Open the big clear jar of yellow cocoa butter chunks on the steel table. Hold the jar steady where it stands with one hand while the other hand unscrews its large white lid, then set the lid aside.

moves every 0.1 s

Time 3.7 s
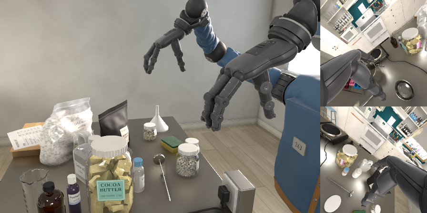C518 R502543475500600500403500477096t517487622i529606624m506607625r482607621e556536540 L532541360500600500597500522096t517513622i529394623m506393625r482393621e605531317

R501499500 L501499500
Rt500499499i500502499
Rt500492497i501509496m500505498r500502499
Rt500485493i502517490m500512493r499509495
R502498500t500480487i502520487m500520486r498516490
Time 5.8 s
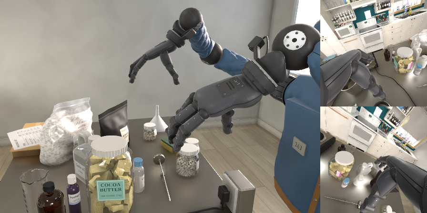C518 R492552459496600493400497505096t517476616i530617617m506618618r481617615e549537526 L515554370484591538595505529096t517513622i529394623m506393625r482393621e602546313

R488511479496511501500m500501499 L479518512516498507500
R488510479497511502500 L479518513516498507500e495520499
R489510478497511502500 L480518513516497507500
R489510478497511502500 L480518513515497507500
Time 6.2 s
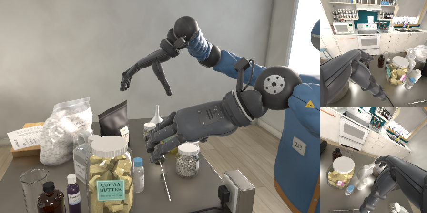C518 R485557449493599489403496522096t517475616i530618616m506619617r481618613e546538516 L505562376473577558594507534096t517513622i529394623m506393625r482393621e600556312

R488511479497511501500 L479519512515498507500
R487511479496511501500 L479519513516498507500
R488511479496511502500e497501472 L479519513516497506500
R489510479497510502500e498501470 L479518513516497506500
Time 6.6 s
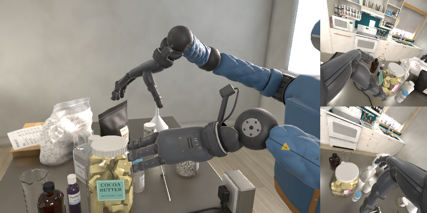C518 R479562439489598485408496539096t517475616i530618616m506619617r481618613e544539504 L495571382464558573592507539096t517513622i529394623m506393625r482393621e597567313

R488509480497510502500 L479518514516498507500
R488511480497511501500 L479518514516498507500
R488512479497511501500 L479519514516497507500
R488511479497511502500 L479519514516497507500
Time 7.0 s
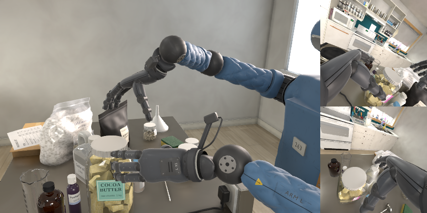C518 R473567430485597483416496554096t517475616i530618616m506619617r481618613e543541489 L484578388457534584590506544096t517513622i529394623m506393625r482393621e592581319

R490509481497510502500 L481517513514497506500
R492507485497508501500 L484514511512498505500
R495505489498506501500 L489510509509498504500
R497503494499504501500 L494506506506498503500
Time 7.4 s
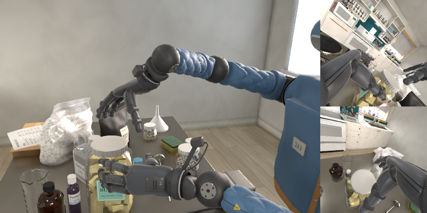C518 R468571422481596481423497564096t517475616i530618616m506619617r481618613e545543476 L477585393453515587588504547096t517513622i529394623m506393625r482393621e589595328

R500501497499502501500 L497503503
R501500500
R502499501500500500500 L501498501500500500500
hold
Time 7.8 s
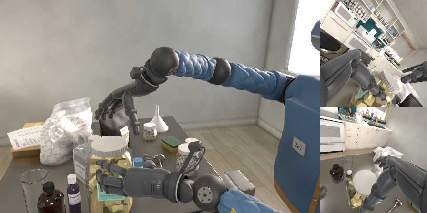C518 R467572421480596481425497566096t517475616i530618616m506619617r481618613e546544473 L475586394452512587588504548096t517513622i529394623m506393625r482393621e588597330

R502499501
L502499501
R502499502
R503498503
hold
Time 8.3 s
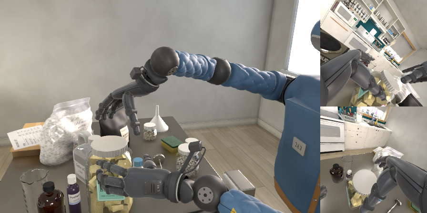C518 R468571421480596481425497566096t517475616i530618616m506619617r481618613e546544474 L476586393452512587588504548096t517513622i529394623m506393625r482393621e588597330

hold
R501499501t500499499r500501500 L501499502
R500501500t500504501i500496503m500496503r500497503 L500503503
R498504499 L499508505
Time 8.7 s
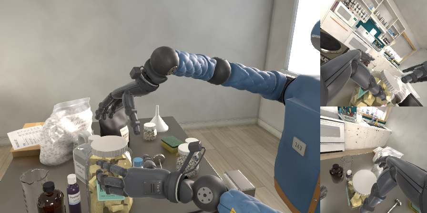C518 R467572421480596481425497566096t517475616i530618617m506618618r481618614e546544473 L475587394452512587588504548096t517513622i529394623m506393625r482393621e588598331

R494508498t500502501i500499501m500499500 L497515508
R491511498t500509503i500495502m500497501r500498501 L495521511
R491514498t500501500i500498501m500499500 L494524512
R493515498t500505502i500495502m500497501 L494523514500501500500
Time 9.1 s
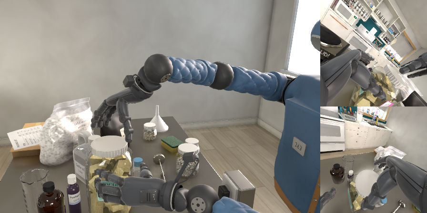C518 R463577420480596481425498566096t517482619i530613619m506615620r481615616e547547468 L473596398452512587588504548096t517513622i529394623m506393625r482393621e587603336

R496514499t500497499i500501500m500500501 L493520516
R499513500i500502499 L493514516
R501512502m500501500 L493508516
R503509502 L494503514
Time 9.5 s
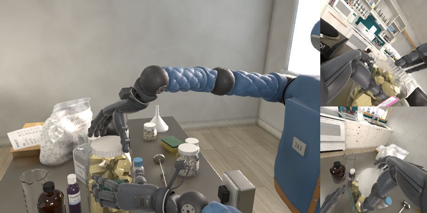C518 R461583419480596481425497566096t517480618i530614619m506615620r481615617e547551466 L469603404453512587588503547096t517513622i529394623m506393625r482393621e584605344

R503506502 L496500511
R503504501 L498499507
L500498503
hold
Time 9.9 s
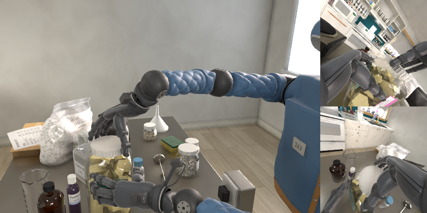C518 R461586419480596481425497566096t517479618i530614619m506615620r481615617e546552467 L467603407453512587588503547096t517514622i529393623m506393625r482393621e583605347

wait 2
L502498502
R503498502 L503497503t500499500
hold
R503498503 L502497503
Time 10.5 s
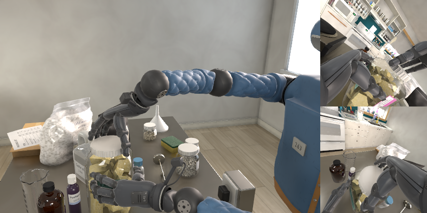C518 R461585419480596481425497566096t517479618i530614619m506615620r481615617e546552467 L468603408453512587588503547096t517513622i529393623m506393625r482393621e583605347

Li500502501
L502498502
hold
Li500503501
hold
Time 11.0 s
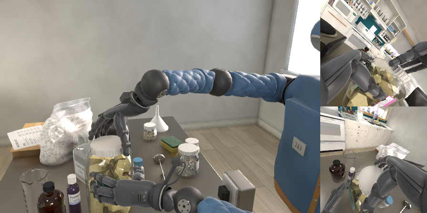C518 R462585419480596481425497566096t517479618i530614619m506615620r481615617e546552468 L468603408453512587588503547096t517513622i529393623m506393625r482393621e583606347

hold
Lt500490502i500502501m500505500r500505500
Li500501501m500511500r501511500
Li499508502m500500501r501507500
Lm500498501
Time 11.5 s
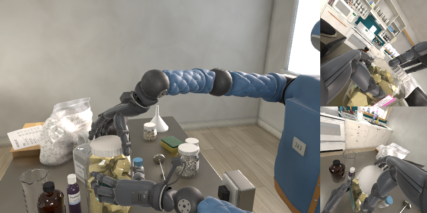C518 R462585419480596481425497566096t517479618i530614619m506615620r481615617e546552468 L468603408453512587588503547096t516509622i529394623m506396624r483402621e583606347

Li500505502
hold
hold
hold
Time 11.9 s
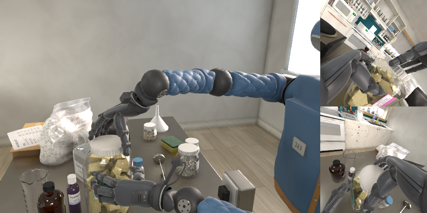C518 R462585419480596481425497566096t517479618i530614619m506615620r481615617e546552468 L468603408453512587588503547094t517506623i529398625m506394625r483402621e583606347

hold
Rt500506503i500496503m500495503r501495503
Rt500511505i499490505m500490504r501490505
Rt500512505i499488505m500492503r501488504
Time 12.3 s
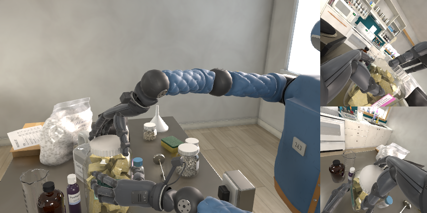C518 R461585419480596481425497566096t517484620i530611621m506612622r482610619e546552468 L468603408453512587588503547094t517506623i529398625m506394625r483402621e583606347

Rt500509503i500499500m500502499r501489502
Rt500507502r500495500
Rt500505501r500501500
hold
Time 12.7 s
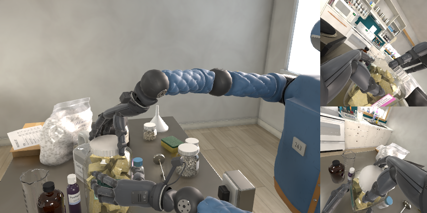C518 R461585419480596481425497566096t517495624i530611621m506613621r482603621e546552468 L468603408453512587588503547094t517506623i529398625m506394625r483402621e583606347

Rt500502500r500499500
Rt500506501i500496502m500497501r500502500
Rt500518502i499490504m500493502
Rt501530501i499483505m500490502
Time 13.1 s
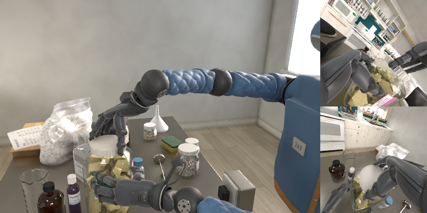C518 R461585419480596481425497566094t517501625i530611621m506612622r482606621e546552468 L468603408453512587588503547094t517506623i529398625m506394625r483402621e583605347

Rt501532499i499480505m500489502
Rt502531498i499479505m500488502r500495501
Ri499479505r500494502
Ri499479505m500487502r500496501
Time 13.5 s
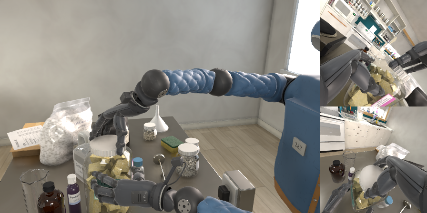C518 R462585419480596481425497566091t517504625i530610621m506612622r482605621e546552467 L468603408453512587588503547094t517506623i529398625m506394625r483402621e583605347

Ri499479505
hold
R503499501499499499500 L500499503
R504500500499497499500 L496500505
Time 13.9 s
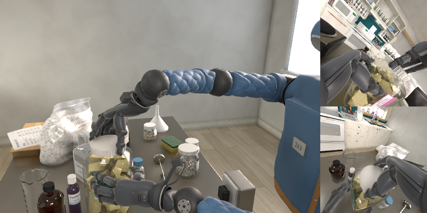C518 R462585419480596481425497566091t517503625i530610621m506612622r482605621e546552467 L467603408453512587588503547094t517506623i529398625m506394625r483402621e583605347

R505501500499494500500 L495501506
R507501499499491500500 L495500506
R507501498499486499500t499528498i498477506e493499521 L496500507
R506500497499481499500
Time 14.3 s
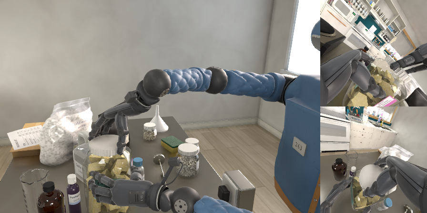C518 R462585420482596479418497557091t521506625i530613620m506614621r482605621e543552475 L466603409453512587588503547096t518511622i529396624m506394625r483402621e581604349

R507500498499477499500t495526498i498474507m500485503 L499499505
R507500498499473499500
R506499498499470499500t492526498i498473507m500484503
R506499498499469499500i499473507 L500499504
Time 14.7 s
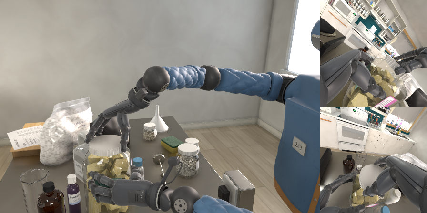C518 R463585420490596474404497527091t520506625i530613620m506614621r482606621e540553488 L466603409452512587588503548096t518512622i529395624m506394625r483402621e581605349

R505500499499469499500i499473507m501484503r501495501
R505500500500470499500i499474506m501483503r501493502 L501499503
R504500501500471499500t503526499i499475506r501492502 L501499502499500501500
R503500501500471499500i499476506 L501499501
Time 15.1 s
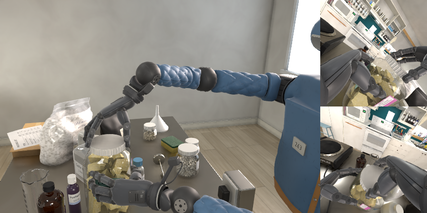C518 R463585421502596473401498485091t512505625i530611621m506614622r482607620e539556495 L466603409453512587588504547096t518511622i529395624m506394625r483402621e581604349

R503500501499473500500t506528498i499477505m500485502 L501499501t498492502i500505502m500501500
R503500501499475500500 L502499500
R503500501500479499500i499478505r500495501
R503499500500486499500 L502499500
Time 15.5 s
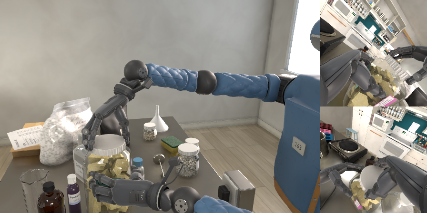C518 R462585422512596474413497451090t514503624i529609621m506612622r482605621e539558491 L466603409453512587588504547096t518511622i529395624m506394625r483402621e582605349

R504499500500492500500t505530499i499480505m500488502r500498501
R504499500501496500500
hold
Rr500496501
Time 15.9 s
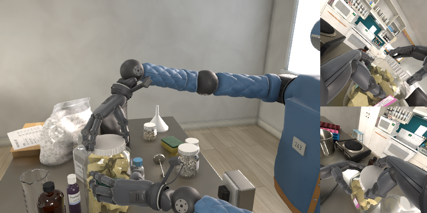C518 R462585422513596476416498445091t515503625i529609621m506611622r482605621e540558489 L466603409452512587588504547096t518510623i529395624m506394625r483402621e582605349

hold
R503499500500500500500
hold
R503499500
Rt505531498r500496501
R503499500500500500500
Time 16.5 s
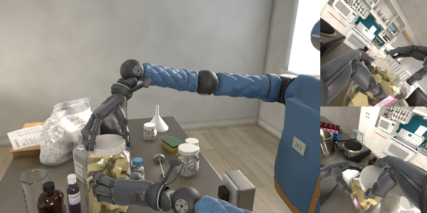C518 R462585422513596476416497445091t516503625i529609621m506612622r482605621e539558489 L466603409452512587588504548096t518510623i529395624m506394625r483402621e582605349

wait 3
Rt503523500i499485504m500491502r500498501
Rt501508501i500495502m500497501r500499500
Rt500499500i500501500m500501500r500501500
Ri500501499m500501499r500501500
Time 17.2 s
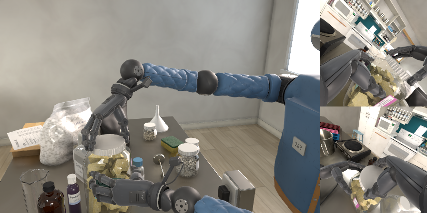C518 R462585422513596475416497445095t516501624i530611621m506613622r482606621e539558489 L466603409452512587588504547096t518510623i529395624m506394625r483402621e582605349

Rt500499500i500501499m500502498r500502500
Rt500499500i500502498m500502498r500502499
Rt501493499i501505496m500505496r499505497
Rt501483495i501510493m500510493r499508495
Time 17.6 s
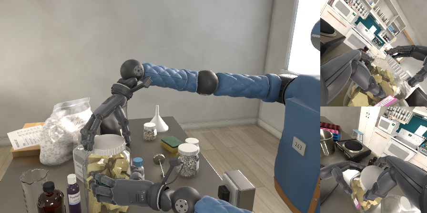C518 R463585422513596476416497445096t516496624i530615618m506617618r482610619e539558489 L466603409452512587588504547096t518510623i529395624m506394625r483402621e582605349

Rt501481493i501507495m500507495r499508496
Rt500486494i500502499m500502499r500504498
R501498501500501500500i500498502m500498502
R500496500500505500500i500496503m500496503
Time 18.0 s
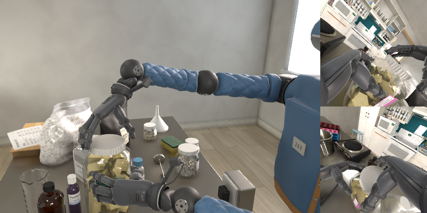C518 R462585422513596475416498447096t517479617i530619616m506621616r481616616e540558489 L466603409452512587588504547096t518510623i529396624m506394625r483402621e582605349

R499493499500512500500i500496503m500496503
R500493499500521500500m500496503
R501495499500528500500
R502497499500533500500
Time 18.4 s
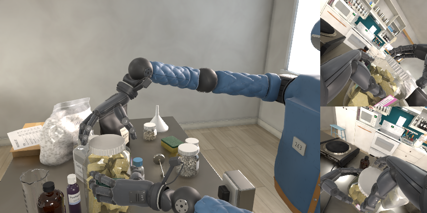C518 R461583421504596473402498478096t517478617i530615618m506617619r481616616e539557492 L466603409452512587588504547096t518510623i529395624m506394625r483402621e582605349

R502498499500535500500
R501498499500536500500
R501499499500537500500e506488470
R501501498500536500500
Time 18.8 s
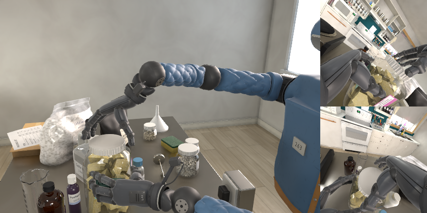C518 R460583421489596475406498533096t517478617i530615618m506616619r481616616e541552486 L466603409452512587588504547096t518510623i529396624m506394625r483402621e582605349

R501502499500533500500
R502505499500526500500
R503505499500518500500
R503504500500510500500
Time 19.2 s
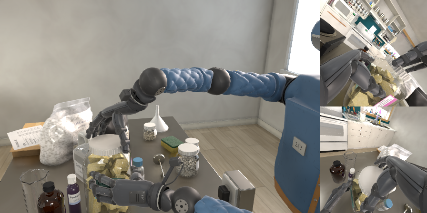C518 R460585420481596480423498564096t517478617i530615618m506616619r481616616e545552470 L466603409452512587588504547096t517509623i529396624m506394625r483402621e582605349

hold
hold
hold
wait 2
R502499500
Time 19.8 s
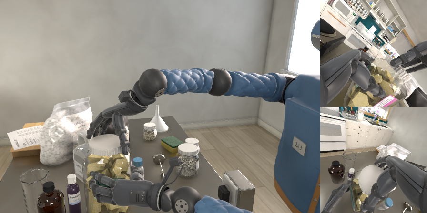C518 R460585420480596480424498565096t517478617i530615618m506616619r481616616e546552468 L466603409452512587588504548096t517509623i529396624m506394625r483402621e582605349

hold
R502500501
hold
R502499502
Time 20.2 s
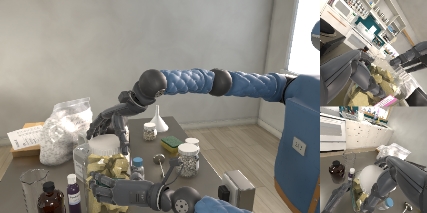C518 R460585420480596480424498565096t517478617i530615618m506616619r481616616e546552468 L466603409452512587588504548096t517509623i529396624m506394625r483402621e582605349

Rt500503502i500496503m500496503r500496503
Rt500509505i499490506m500490505r501490505
Rt500510505i499487506m500487504r501487504
Rt500505502i499486504m500487502r501487502 Lt500494501i499505501
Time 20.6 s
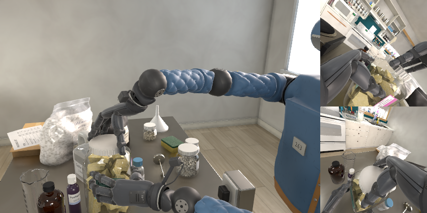C518 R460585420480596480424498565096t517487622i529607623m506608623r482604621e546552468 L466603409452512587588504547096t517509623i529396624m506394625r483402621e582605349

Rt500505501i500499500m500502499r501494500
Rt500508502i500503499m500504499r500495500
Rt500508502r500499500
hold
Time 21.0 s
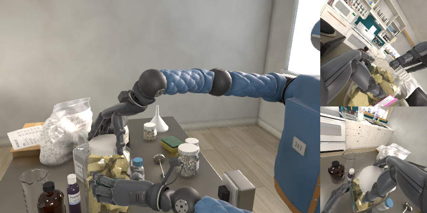C518 R460585420480596480424498565096t517495624i529609622m506610623r482602620e546552468 L466603409452512587588504547096t518510622i529397624m506394625r483402621e582605349

Rt500506501i500497501m500499500r500503501
Rt500517502i499490503m500495501
Rt501530501i499483505m500491502r500500501
Rt501535500i499479505m500489502r500495501
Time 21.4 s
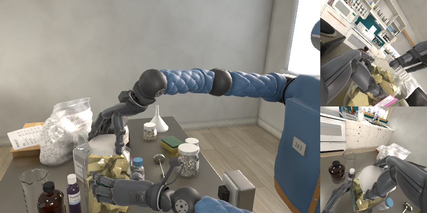C518 R460585420480596480424498565092t516500625i529608623m506610623r482605621e546552468 L466603409452512587588504547096t518509622i529397624m506394625r483402621e582605349

R502499501500499500500t502533499i499479505m500488502
R503499501500495499500i499478505m500487502r500494501
R505499501500491499500i499478505
R506499501500485500500i499478505 L500499502
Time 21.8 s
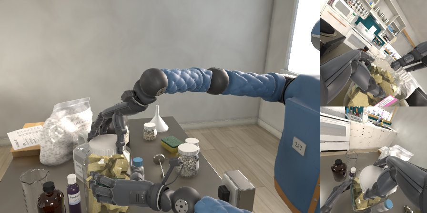C518 R461585420482596479418497557092t517501625i529608622m506611623r482604621e544552472 L466603409452512587588504548096t518510622i529397624m506394625r483402621e582605349

R506499500500479500500
R506498500500475499500
R506498500500473499500
R506498500499472500500e494504525
